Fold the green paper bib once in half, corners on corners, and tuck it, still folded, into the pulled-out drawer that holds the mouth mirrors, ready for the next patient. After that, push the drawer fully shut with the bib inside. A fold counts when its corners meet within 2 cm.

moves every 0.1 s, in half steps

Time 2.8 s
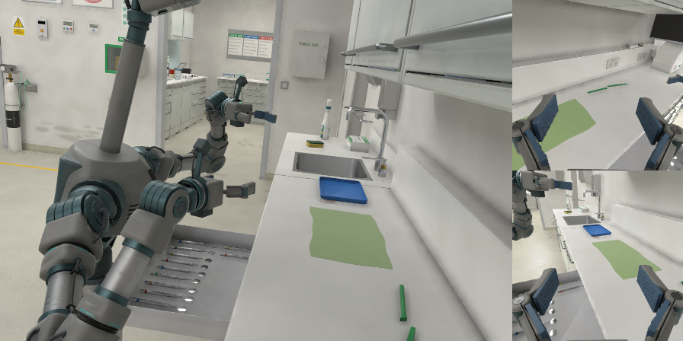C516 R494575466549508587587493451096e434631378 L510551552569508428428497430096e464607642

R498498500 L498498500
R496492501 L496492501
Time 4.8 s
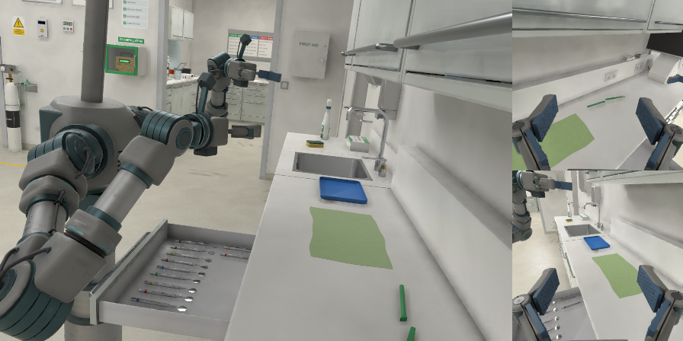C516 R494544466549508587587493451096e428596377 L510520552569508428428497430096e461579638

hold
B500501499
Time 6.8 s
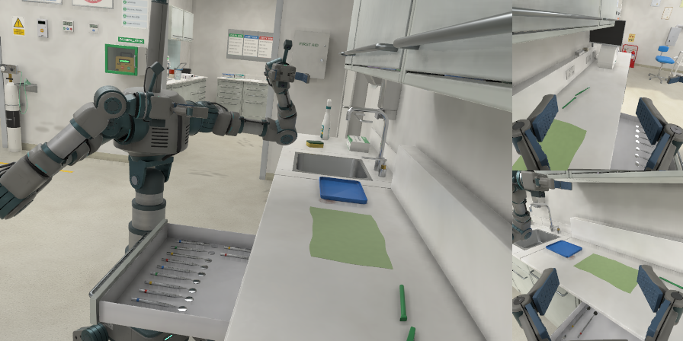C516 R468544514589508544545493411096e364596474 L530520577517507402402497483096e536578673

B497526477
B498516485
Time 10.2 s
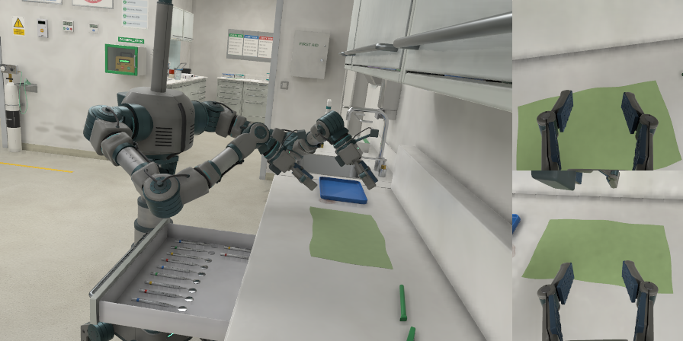C516 R551595549580559502502501400063e448598505 L599593550563573475468495405064e543585635

R558534527499510513500 L544548479513478509500
R551528523498508511500 L537540483512480507500e488470441
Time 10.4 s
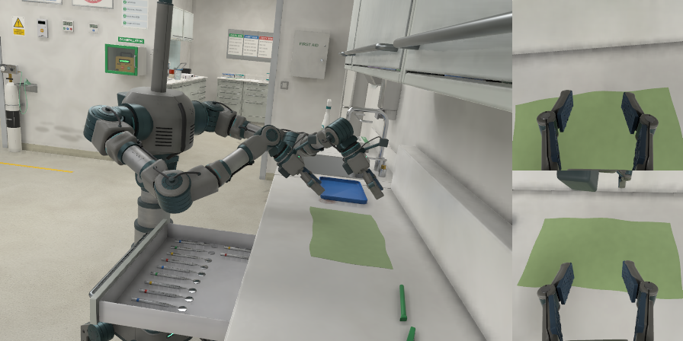C516 R558599552577563499498500400063e453597510 L604599548562577484476499403064e541583628

R528516514499506506500 L520520491e495472464
R507502504 L505500497
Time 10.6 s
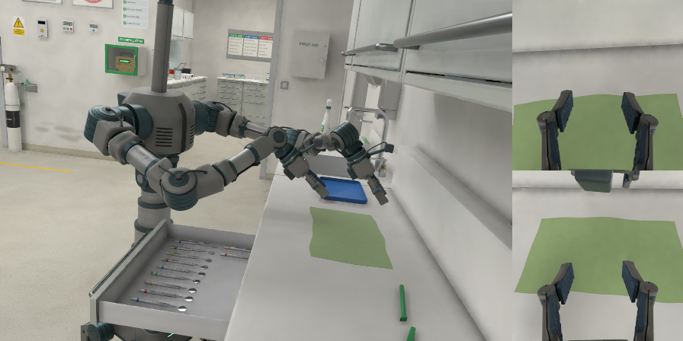C516 R561601553576565497496500400063e457596514 L606601548561578487479501402064e541580624

hold
hold
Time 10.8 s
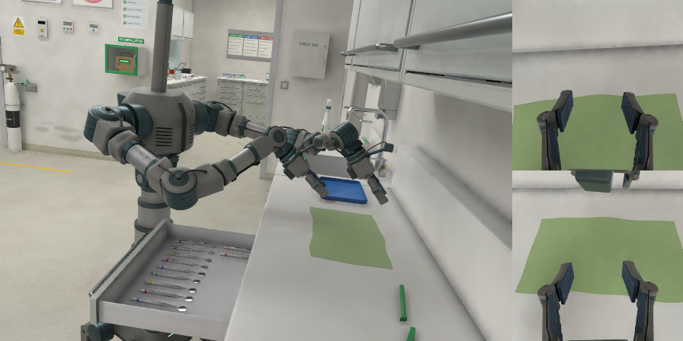C516 R560600553576565497496500400063e457596514 L606600548562578487479500402064e541580624

L496496499500500500500
hold
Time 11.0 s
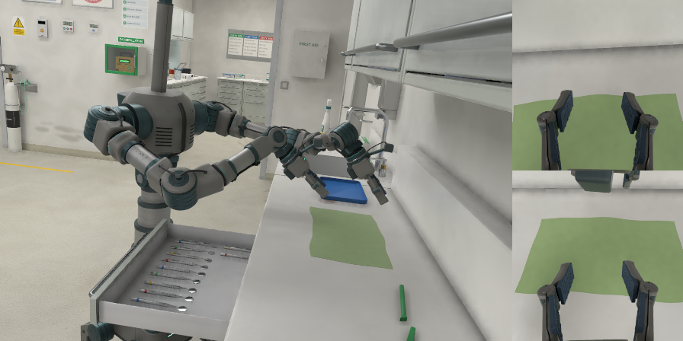C516 R561601553576565497496500400063e457596514 L606600547561578487479500402064e541580624

hold
R496494501
hold
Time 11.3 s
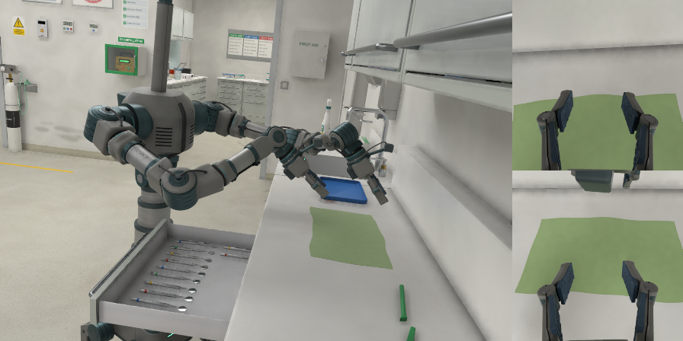C516 R561600553576565497496500400063e457596514 L606600547561578487479500402064e541580624

L498496500
R496496499
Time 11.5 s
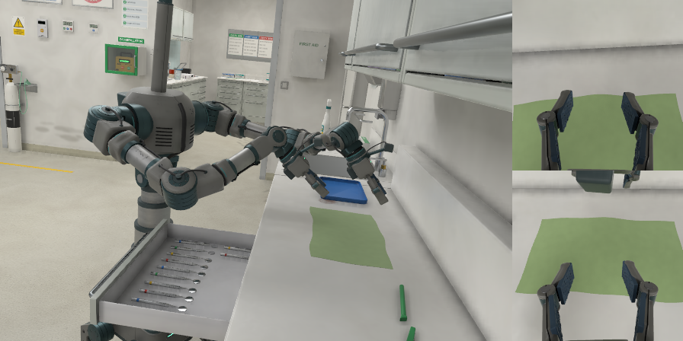C516 R561600553576564497496500400063e457596514 L606600547561578487479500402064e541580624

hold
R497518497500498500500 L498516500500498500500
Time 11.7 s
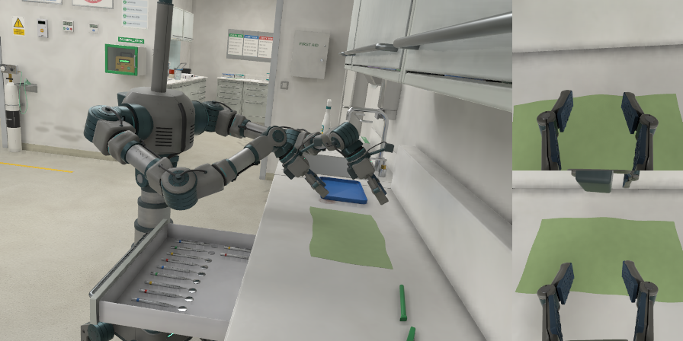C516 R560600553576564497496500400063e457596514 L606600547561578487479500402064e541580624

R502554493500496498500 L502554500500496500500e497514497
R504578491500496498500 L506580499500494500500e496520499
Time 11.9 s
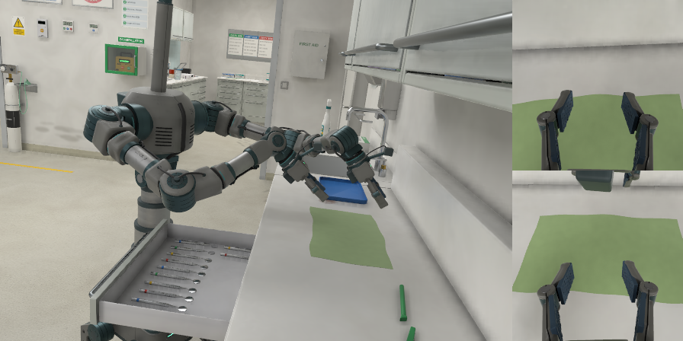C516 R561606552577564498498500400063e455599514 L606606547562578488480500402064e540581624

R502578493500496500500 L506580501
R501566496500496500500 L502566501498498500500
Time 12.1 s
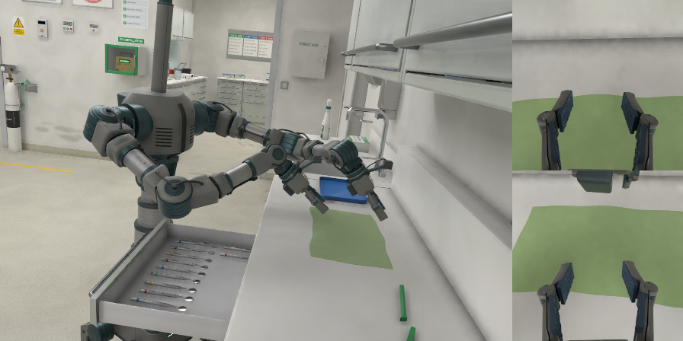C516 R562615552577564499499500400063e453603514 L608615547562578489482500402064e540584625

R498556499 L499556502
R496548501 L496546501
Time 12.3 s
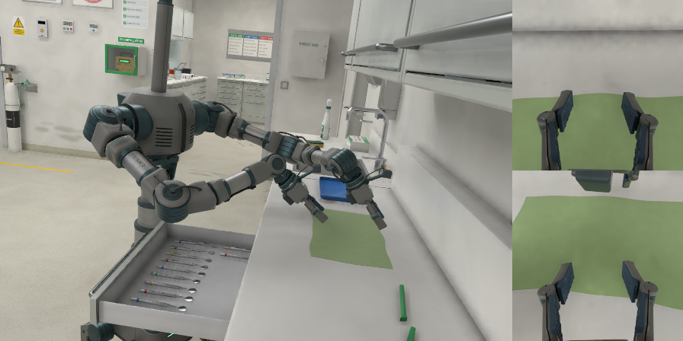C516 R562621551577564500500500400063e452606514 L608622548562578489483500402064e539587625

R496540501 L496538499
R496532499 L496530499
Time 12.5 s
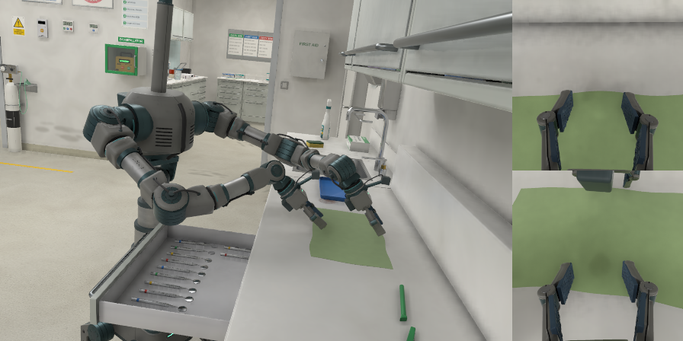C516 R562626552577564500500500400063e451609515 L608626547562578489482500402064e539589625

R496524499 L496524501
R496516501 L496518501
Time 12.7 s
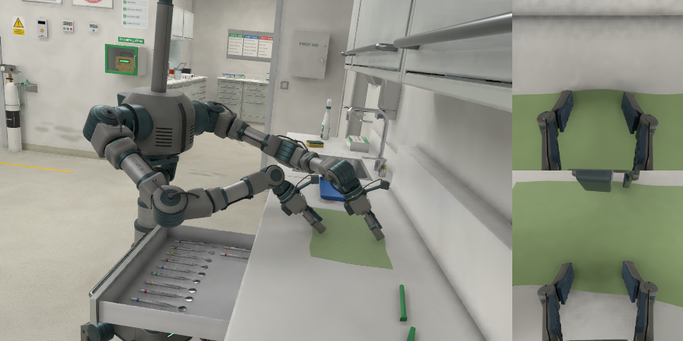C516 R562629551577564500500500400063e450610515 L608630547562578489482500402064e538591625

R498510500 L496510501
R498512500 L496510501e498496492
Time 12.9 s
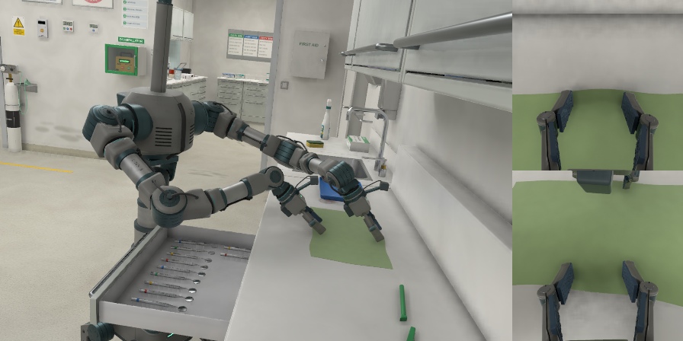C516 R562629552577563500500500400063e450610516 L608630547562577489482500402064e538591625

hold
hold
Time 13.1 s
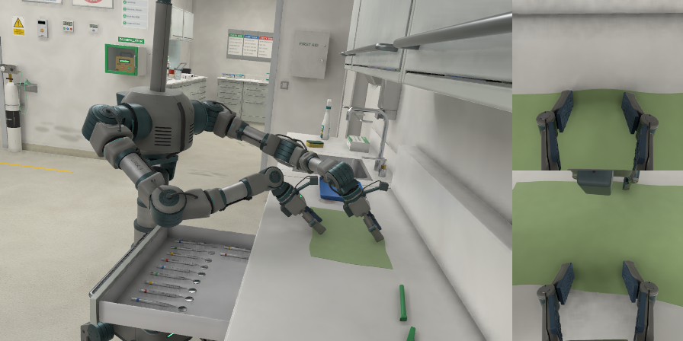C516 R562629552578563500500500400063e449610516 L608630548563577489482500402064e538590625

hold
R498510499499500502490 L498508499499498502490
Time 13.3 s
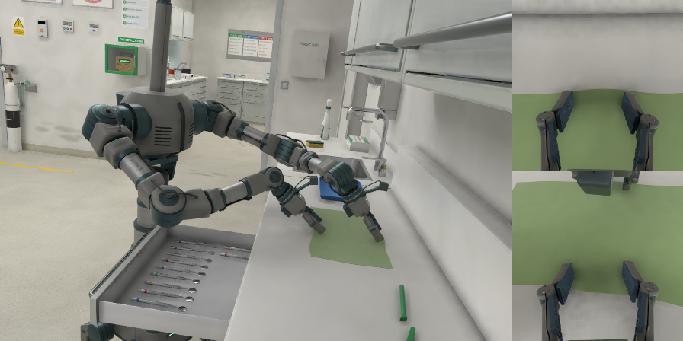C516 R562630552578563500500500400063e449610516 L608630548563577489482501402064e538590625

R498510499499502502490 L498508499499498502490
R498508499499502504490 L498508499499498502490
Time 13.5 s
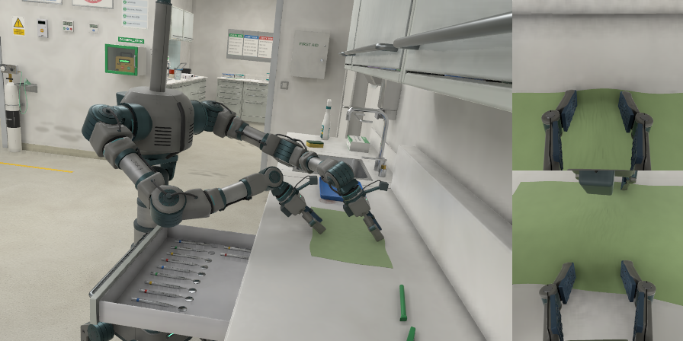C516 R561629552578563500500500400055e449611516 L608630548563577490483501401055e538590624

R499508494499502504490 L500508498499498502490
R501508494499502502490 L500508498499498502490
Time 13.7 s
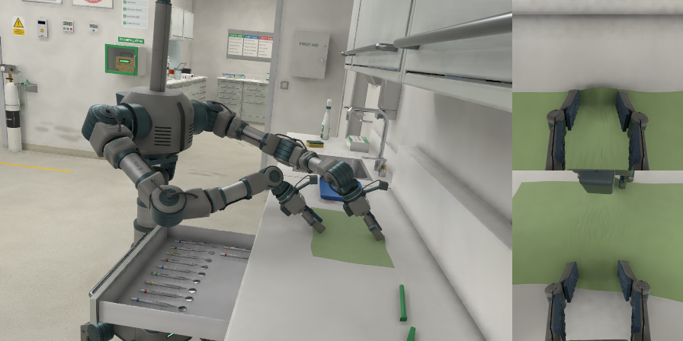C516 R561629552577563500499501400047e450610516 L608630548563577490484501401046e538590624

R501510496499502502490 L500510498499498502490
R501510496497502503490 L500510498499498502490
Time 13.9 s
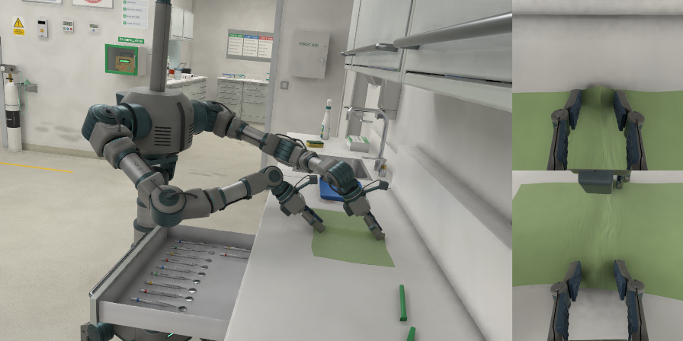C516 R561629552578563500499501400038e450610516 L608629548563577491485501401038e538589624

R499508496497502503490 L500508498499500502490
R501502494499502502490 L499502496499500502490
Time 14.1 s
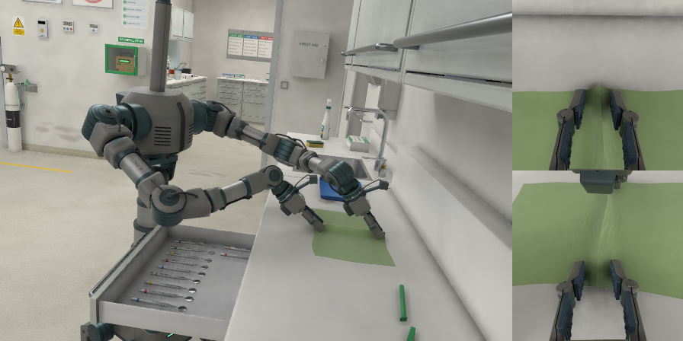C516 R561629552578563499498501400029e450610516 L608629548563577491485501401029e538589623

R501496494499502502485 L497496497499498502490
R499494496 L497496497498498500490
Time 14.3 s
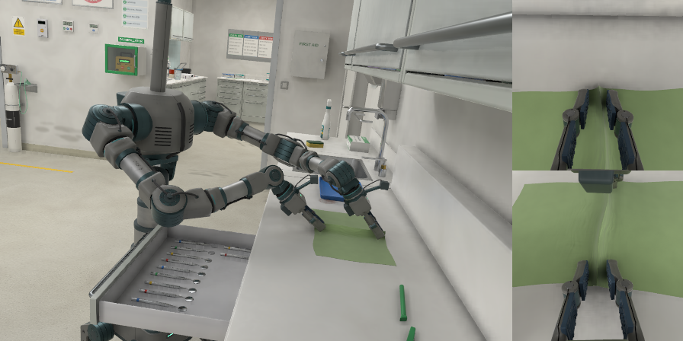C516 R562629552577564499498501400017e450610516 L608629548562578492486501401019e538589623

R498494499498502500491 L496494499498498500491
hold
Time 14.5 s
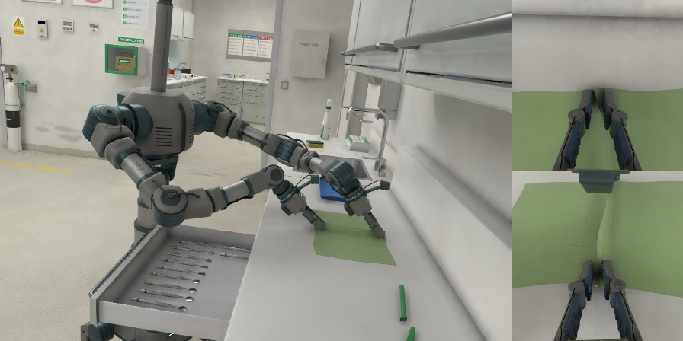C516 R562629551577564498497500400008e450610516 L608629547562578492486501401010e538589623

R496496501500502500495 L496494501498500500495
R496496501500502500500 L496496501500498500495
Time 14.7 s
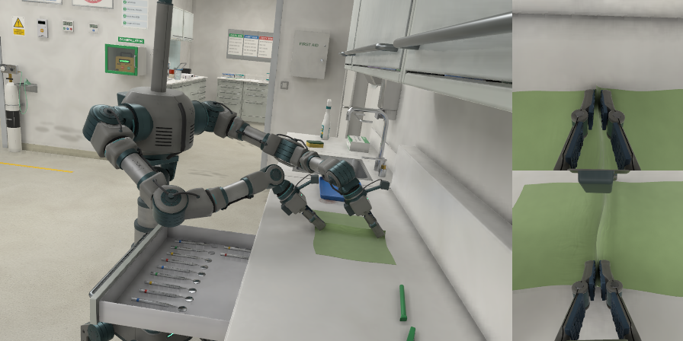C516 R562629551577564497496500400002e450610516 L608629547562578491486500401002e538589623

R496496501500502500500 L496496501500498500500
R496496501500502500500
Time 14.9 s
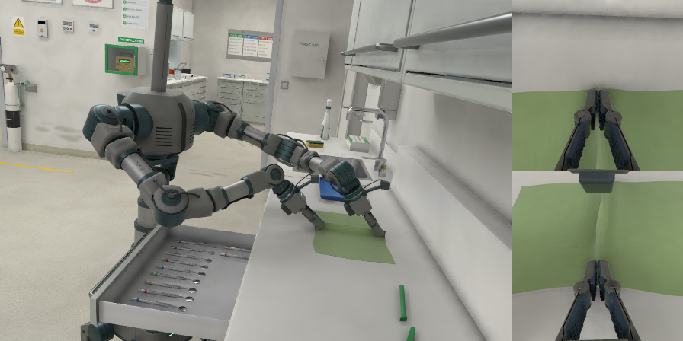C516 R562629551577564497496500400002e450610516 L608629548562578492487500401003e538589623

hold
R498496499
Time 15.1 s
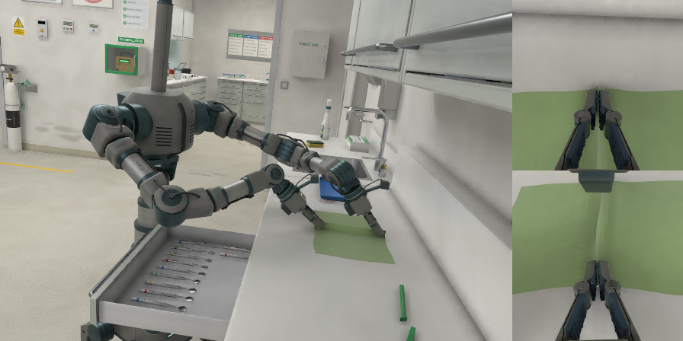C516 R562628551577564496495500400002e450610517 L608629548562578492487500401003e538589623

R498496499
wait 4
L494494501
hold
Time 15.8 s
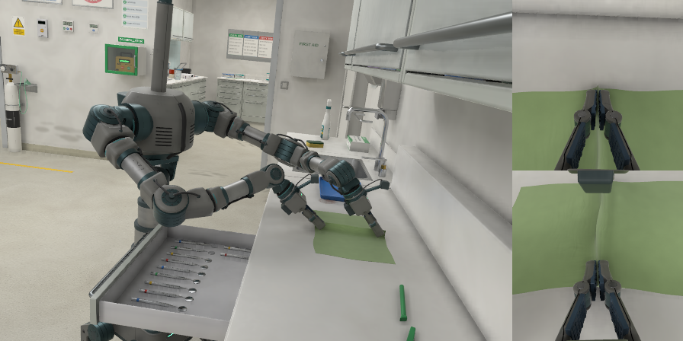C516 R562628551577564496495500400002e450610517 L608629548562578492487500401003e538589623

L496494501500498500500
L496496501
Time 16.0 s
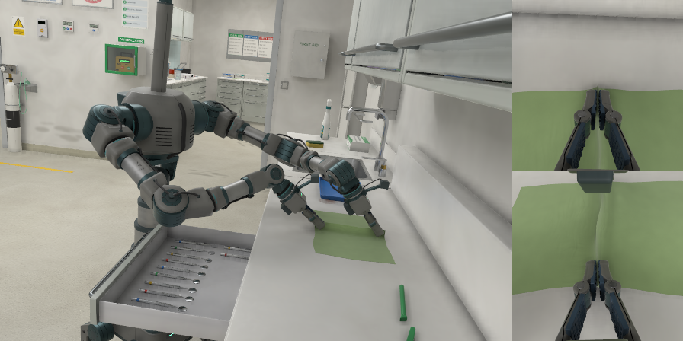C516 R562628551577564496495500400002e450610517 L608629548562578492488500401003e538589623

hold
hold
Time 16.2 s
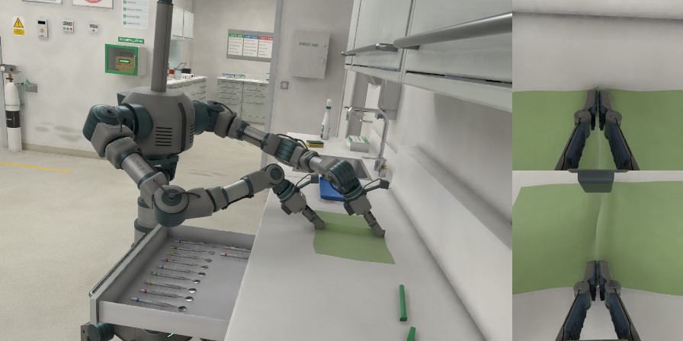C516 R562628551577564496495500400002e450610517 L608629548562578492488500401003e538589623

R490470502500498500500 L491468504500504500500
R485442506500494500500 L483442506500506500500
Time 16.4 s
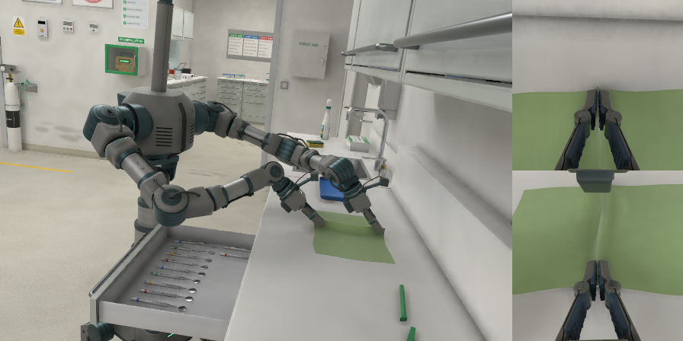C516 R561625552577564497496500400002e450609516 L607625548562578491486500401003e539588624

R478428510500494500500 L478426510500508498500
R474428512500494500500 L474428511
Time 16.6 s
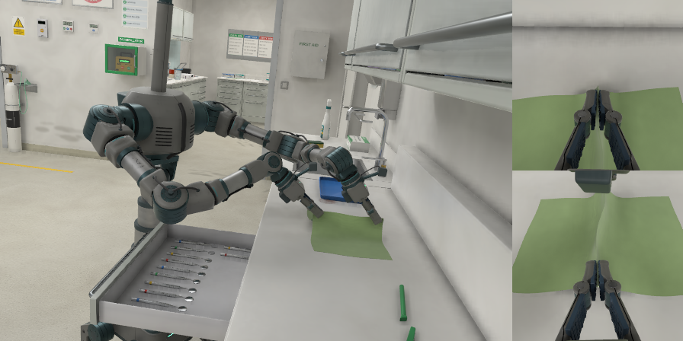C516 R558617553577564499499500400002e451607514 L604617549562577489484500401003e540586627

R470422513 L471424515500502500500
R465418517 L465418517
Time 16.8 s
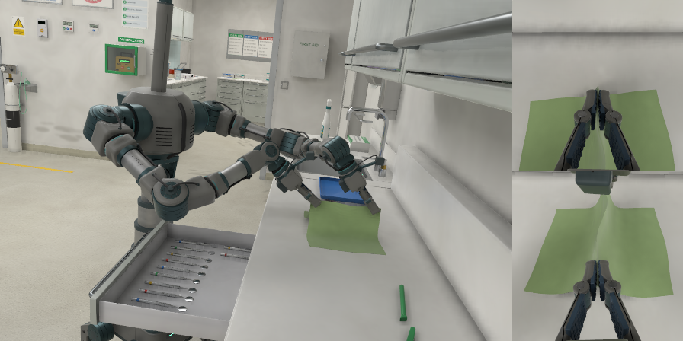C516 R555609554577564500500500400002e451604512 L601609551562577489483500401003e542583630

R459414525500500498500 L457412525500500498500
R452410530499500496500 L452410530
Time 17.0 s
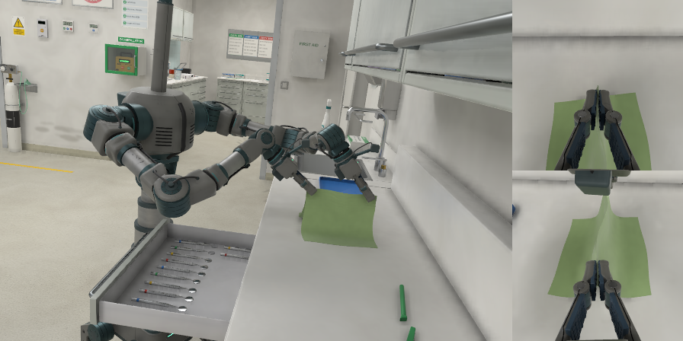C516 R551600557578563500500500400002e452601511 L597600553563577488483499402003e543580633

R446408534501500496500 L449408535501500496500
R446412534501500496500 L447412536501500496500e511454526
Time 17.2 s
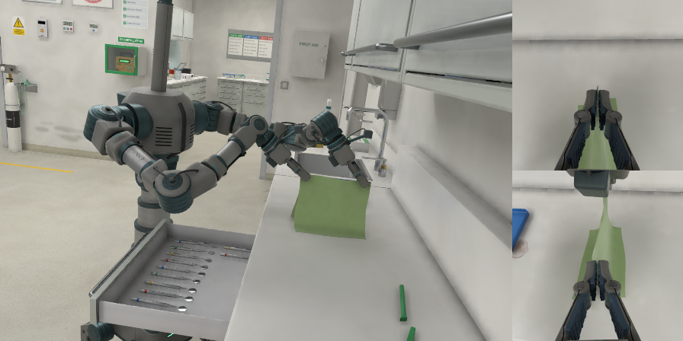C516 R545591561579562500500500400002e454597511 L591591557565575488482500402003e544577636

R450422533499500496500 L448422531499500496500e510446524
R455436527499500496500e514468499 L455434525e506446523
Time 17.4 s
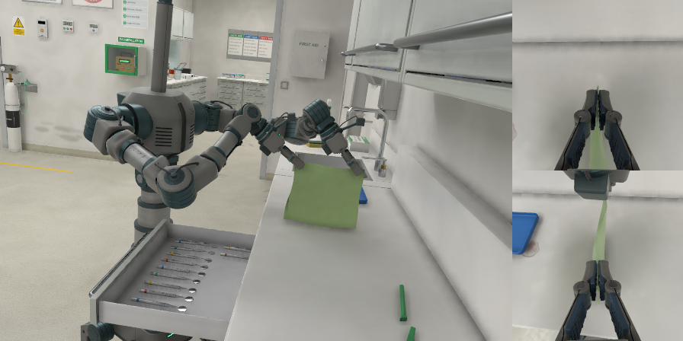C516 R540583564580560500500500400002e455594511 L586583560566574488482499402003e545571640

R466464514 L466464512e502466510
R478494495 L479494497502498500500
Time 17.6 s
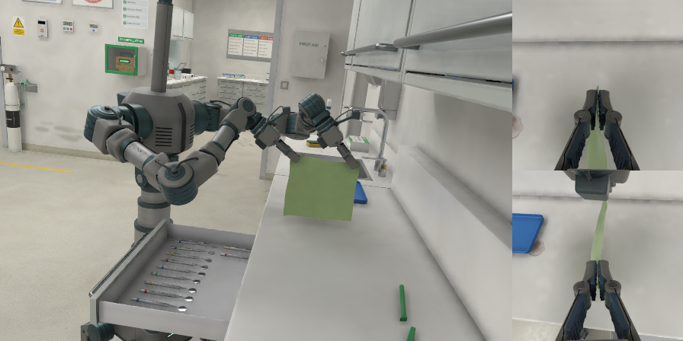C516 R537580565580560500500499400002e456591510 L583580561566574488482499402003e546567642

R488526474 L486526475
R490546457 L488546458
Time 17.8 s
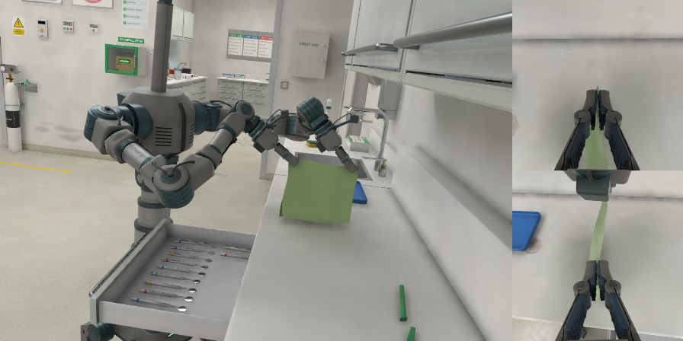C516 R536584562580560500500500400002e454593508 L582584558566574489483500401003e545568640

R489556447 L489556447
R489558445 L489556445
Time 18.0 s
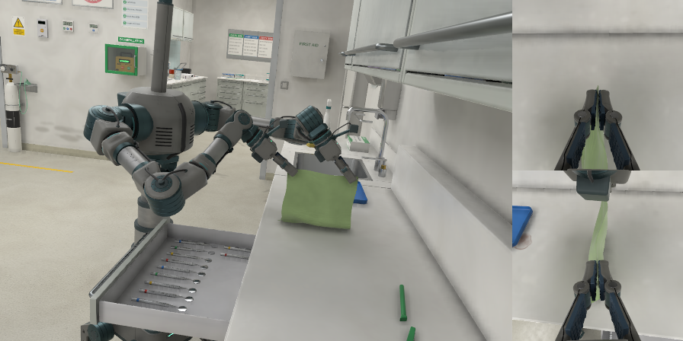C516 R536591556580560500500500400002e448597505 L582591552566575489483500401003e544571635

R491556447 L489554447
R493552448 L491550447498502500500
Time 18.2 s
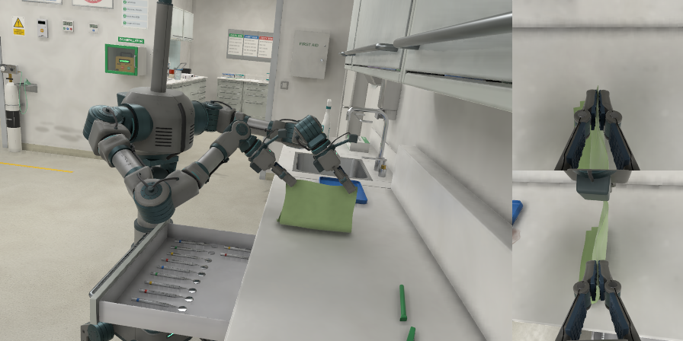C516 R535597550580560500500500400002e443602501 L581597546566575489483501401003e543573630

R493550446500500502500 L493550446499502502500
R493552444499500504500 L493550446
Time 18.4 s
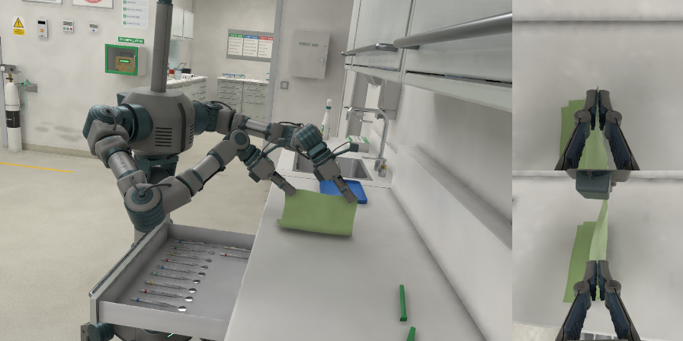C516 R535603544579561500500500400002e438604499 L581603540565575489483500402003e542576626

R494550444 L493550444500500502500
R495548446500500502500 L493548444500500502500
